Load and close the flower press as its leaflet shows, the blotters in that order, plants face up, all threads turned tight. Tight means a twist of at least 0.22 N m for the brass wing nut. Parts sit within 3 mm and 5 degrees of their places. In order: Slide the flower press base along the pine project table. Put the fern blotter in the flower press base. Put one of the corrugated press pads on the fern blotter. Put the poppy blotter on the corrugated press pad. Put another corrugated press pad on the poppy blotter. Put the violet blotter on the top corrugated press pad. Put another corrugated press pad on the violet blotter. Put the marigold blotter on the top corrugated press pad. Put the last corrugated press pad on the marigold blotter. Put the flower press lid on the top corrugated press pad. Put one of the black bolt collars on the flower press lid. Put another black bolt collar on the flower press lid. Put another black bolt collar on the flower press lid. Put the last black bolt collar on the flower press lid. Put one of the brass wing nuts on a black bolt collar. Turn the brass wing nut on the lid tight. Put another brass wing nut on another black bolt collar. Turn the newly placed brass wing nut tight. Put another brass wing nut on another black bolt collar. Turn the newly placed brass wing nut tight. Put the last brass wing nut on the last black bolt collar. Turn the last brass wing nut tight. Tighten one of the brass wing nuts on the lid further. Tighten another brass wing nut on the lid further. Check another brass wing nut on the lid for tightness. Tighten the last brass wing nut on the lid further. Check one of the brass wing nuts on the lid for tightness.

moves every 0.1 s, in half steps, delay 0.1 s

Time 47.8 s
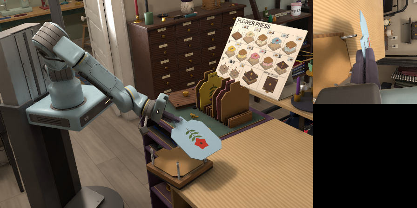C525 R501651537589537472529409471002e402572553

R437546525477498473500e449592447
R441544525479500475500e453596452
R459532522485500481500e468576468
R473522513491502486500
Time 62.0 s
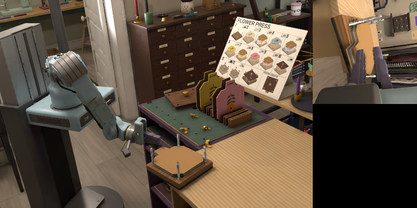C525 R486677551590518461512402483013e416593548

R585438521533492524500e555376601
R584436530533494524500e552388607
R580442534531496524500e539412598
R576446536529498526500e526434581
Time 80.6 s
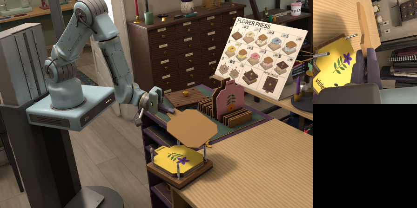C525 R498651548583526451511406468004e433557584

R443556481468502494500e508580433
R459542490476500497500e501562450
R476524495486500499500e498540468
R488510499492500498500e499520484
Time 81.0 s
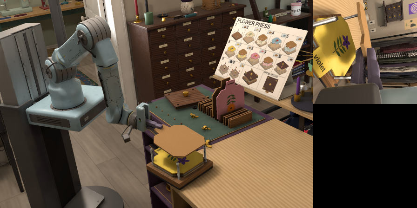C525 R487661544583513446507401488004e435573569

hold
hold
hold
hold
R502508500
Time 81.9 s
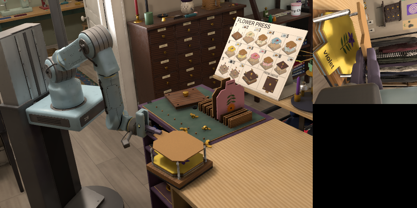C525 R486668544583511446507401491004e436580566

R500550500
R500534502
R500518500
R500506500
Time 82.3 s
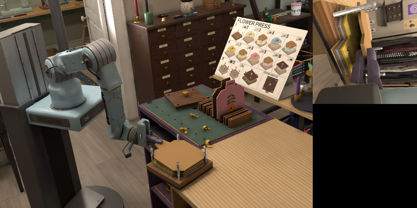C525 R486677544583510446506401491004e438591561

hold
hold
R500500500500500500510
R500500500500500500507
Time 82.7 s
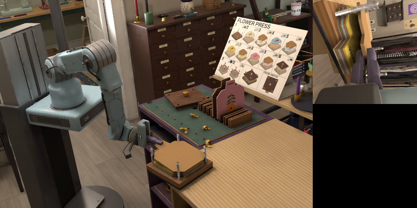C525 R486678544583510446506401491004e438592561

hold
hold
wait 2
R492502508
R483506519
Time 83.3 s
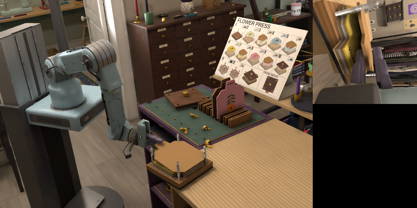C525 R486678544583510446506401491013e438592561

R472504532
R470500536
R491492519504500502500
R520484493510502501500
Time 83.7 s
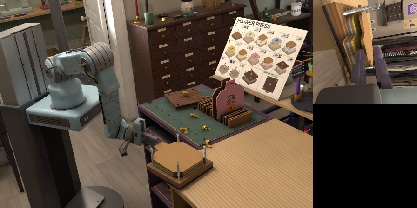C525 R481678549583510446506401491013e436594558

R551468477520504503500
R569454470526504507500e530410575
R579446474528504508500e522408579
R583446480529504510500e510418570
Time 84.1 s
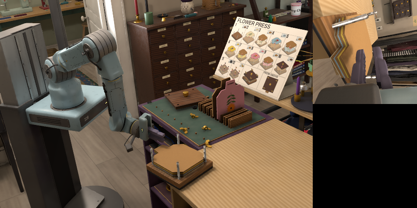C525 R490672546582519446508403478013e440581568

R583448486531504510500e501430560
R584448498531502510500e499442554
R588448503531502512500e497452550
R589450511529500516500e500462544
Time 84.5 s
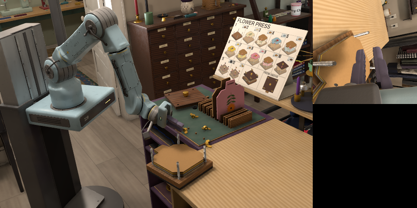C525 R508661543579536451514411457013e441566581

R589454521531500516500
R588458531531500518500
R586462541531498520500
R585466552531498520500
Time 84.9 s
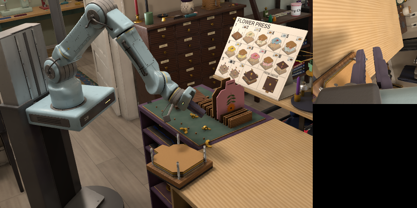C525 R528650547573556461524425438013e442560590

R581474560529498522500
R580478574529498526500
R571484586530498528500
R557490593530498528500
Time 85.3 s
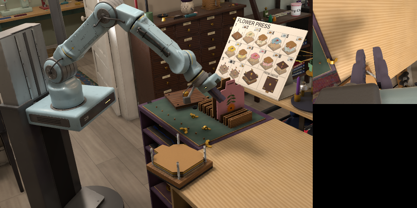C525 R546643561563575477537446424013e450562599

R549496602528498529500
R540502608526500529500
R526502615526500529500
R516502615526500529500
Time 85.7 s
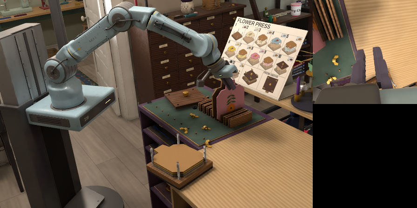C525 R557642583545589495547471416013e460570608

R506502608523502527500
R499502594519502523500
R495500564513500515500
R496500536507500510500
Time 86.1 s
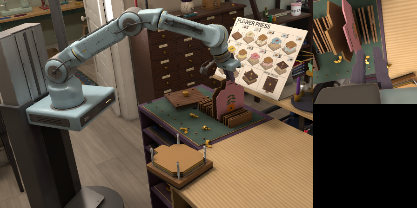C525 R559642606527596510549495413013e467577617

R497500516
hold
R500500500
hold
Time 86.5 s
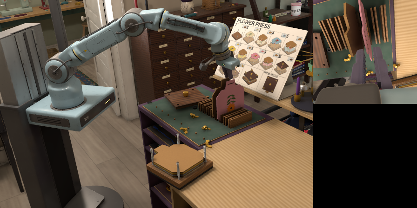C525 R558642611523596513549500413013e468578619

hold
R502510502
R506522504
R508534506
R508536506
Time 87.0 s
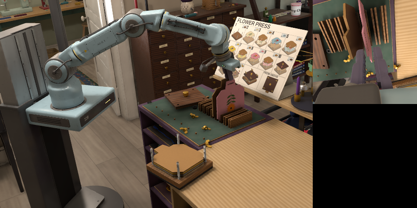C525 R559644611523596513549500413013e468579619

R506528504
R504518502
R502508500
hold
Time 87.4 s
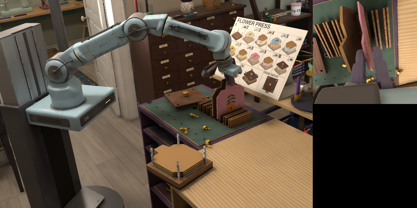C525 R561651612523596513549500413013e470583619

hold
R500500500500500500487
hold
hold
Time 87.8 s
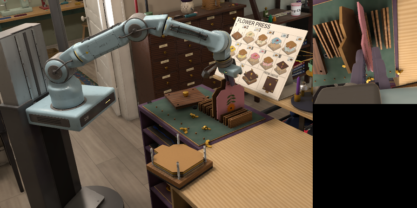C525 R561651612523596513549500413006e470583619

hold
hold
hold
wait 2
R500486500
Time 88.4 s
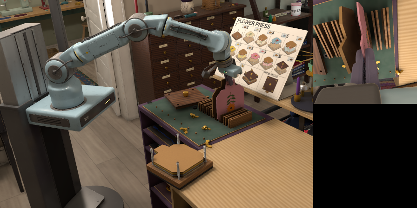C525 R561651612523596513550500413002e470583619

R500470498
R501448488498500498500
R503436472496500494500
R503444438489498489500
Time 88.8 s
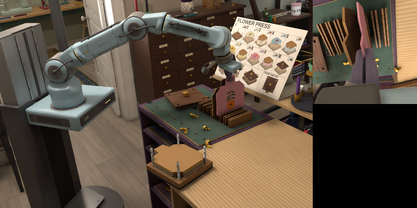C525 R561645612523596513550500413002e469582619

R503460404481498481500
R494478392481498479500
R488486390481498477500
R480488391479496475500
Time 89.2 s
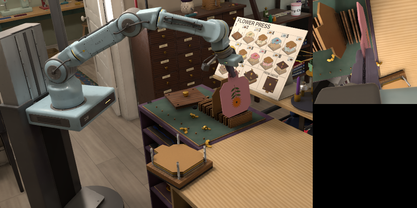C525 R561636594534594504550485415002e465576613

R474490393479496475500e460460464
R465492398477498477500e456458466
R457496402475500475500e452456461
R445500407475498475500e446456459
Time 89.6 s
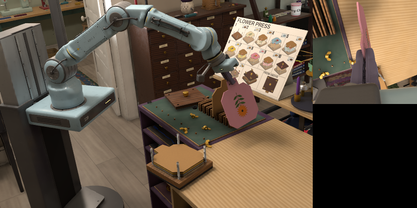C525 R555634571551586490547463420002e456567604

R437506413473498475500
R432514422471500476500
R424520432471500476500
R419528442471500478500
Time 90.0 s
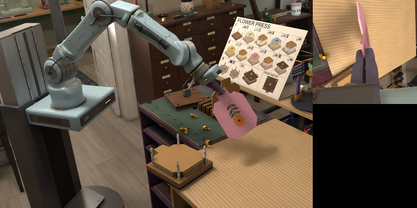C525 R542635551565571474538439431002e444558595

R415534452469500478500
R418538466469500480500
R417540474471500482500
R415542483471500484500
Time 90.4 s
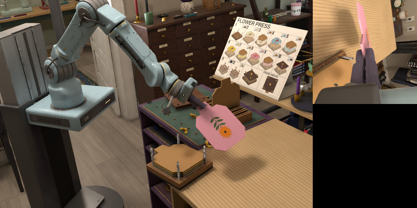C525 R524643541575552460527420447002e434556585

R411548491469500484500e483530453
R414548501469498484500e474544433
R418546506469498486500e461558414
R417544514469500488500e461566414
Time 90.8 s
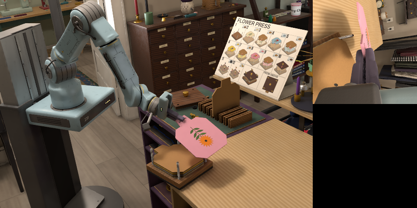C525 R505652539581532451516407466002e430562575

R423540520469498488500e472570429
R443530519476498491500e483560451
R463520514484498493500
R480510507492500496500
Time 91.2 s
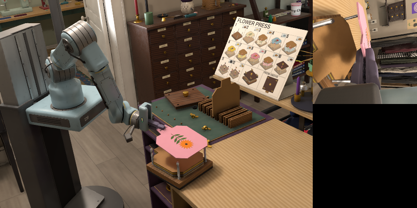C525 R488661542583515446509401486002e423576560

hold
hold
hold
hold
R500508500
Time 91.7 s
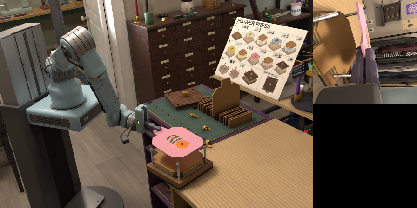C525 R486662543583512446507401490002e422579557

R502518500500498498500
R502536498
R500548498
R500552500
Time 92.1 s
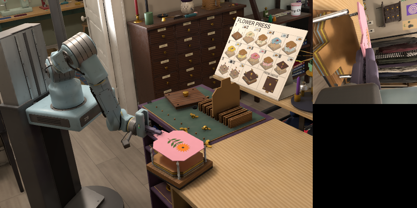C525 R486667543584510446505401491002e423583555

R500550500502500502500
R500536500
R502520500
R500508500
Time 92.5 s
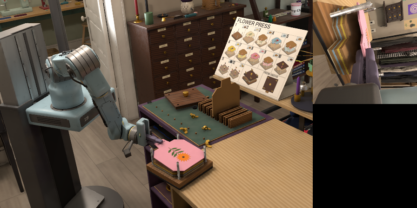C525 R486676543584510446506401490002e424593552

R500504500
hold
hold
hold
R500500500500500500510
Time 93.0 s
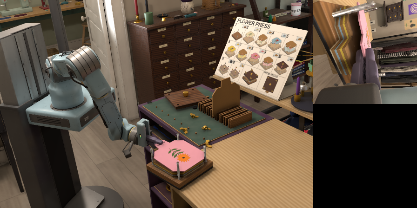C525 R486677543584510446506401490002e425594552

R500500500500500500507
hold
hold
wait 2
R492502508
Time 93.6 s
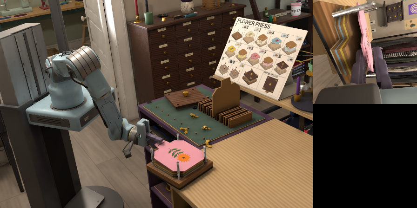C525 R486677543584510446506401490013e425594552

R483504519
R472504530
R470500536
R493492522506500502500
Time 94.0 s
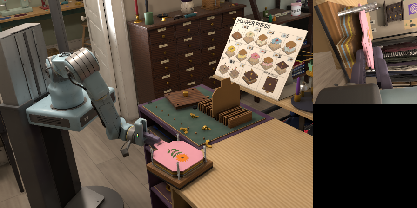C525 R482678547584510446506401490013e423596550

R524482501512500505500
R555468489521498509500e537416554
R571456486529496510500e555394585
R578450490531498510500e545396590
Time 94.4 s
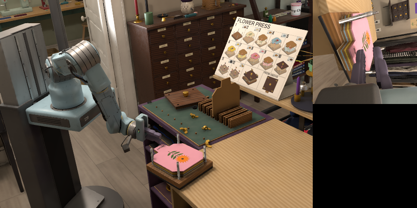C525 R486674549583518448509402481013e426587555

R582446496531498512500
R580448502531498514500
R585444510531496516500
R581450518531496516500
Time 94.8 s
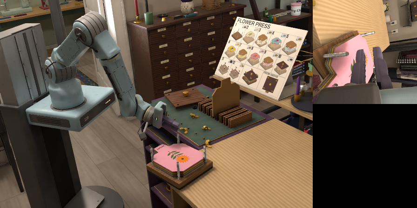C525 R504662547582536456518410460013e433567573

R583450522531498518500
R582456532529498520500
R584456542529498520500
R581462550529498522500
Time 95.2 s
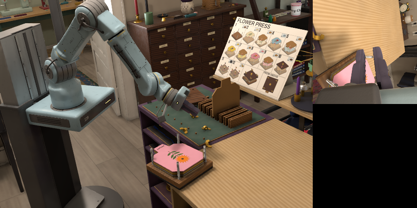C525 R523651553577555469530425442013e435559583

R579468560529498526500
R578474574530500528500
R573482586530502530500
R565488599530502530500
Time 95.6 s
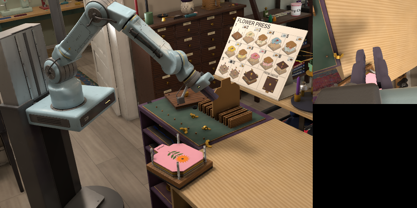C525 R540644565566574484543446428013e443558594

R554494607528504533500
R542500614526504533500
R533502624524506533500
R521504625522506533500
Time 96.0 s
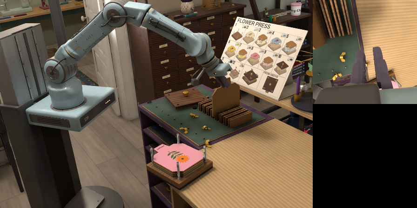C525 R553642592543590501551477417013e459567611

R508504620520506529500
R499504592515506523500
R497500562511504515500
R498500534504502508500
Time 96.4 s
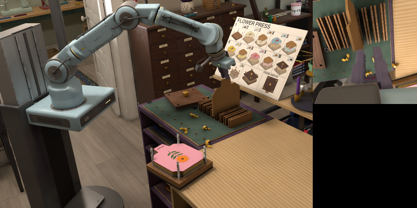C525 R555642613526596511550496414013e464571619

R499500512
hold
hold
hold
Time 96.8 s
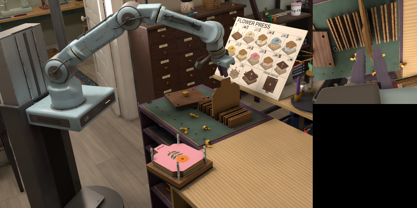C525 R555642618523596513549500413013e465572621

hold
R502510502
R504522504
R508534506502500502500
R508536506
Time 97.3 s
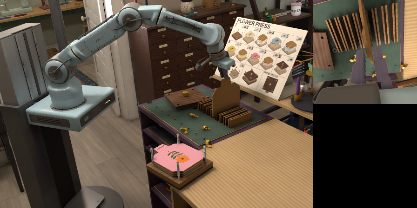C525 R555645618523596513550500413013e465573621

R506530504500500500500
R504516502
R502508502
hold
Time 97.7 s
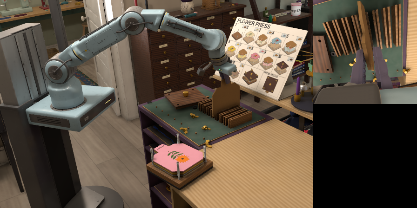C525 R557651619523596513550500413013e468577621

hold
hold
R500500498500500500487
hold
R500500500
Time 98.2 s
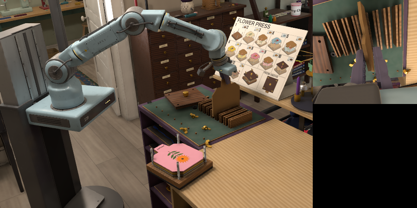C525 R557651619523596513550500413012e468577621

hold
hold
hold
hold
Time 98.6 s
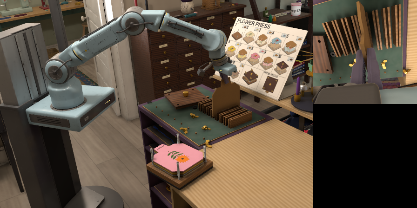C525 R557651619523596513550500413004e468577621

hold
R500486500
R500470498
R501448490500500498500
R503438474496500494500
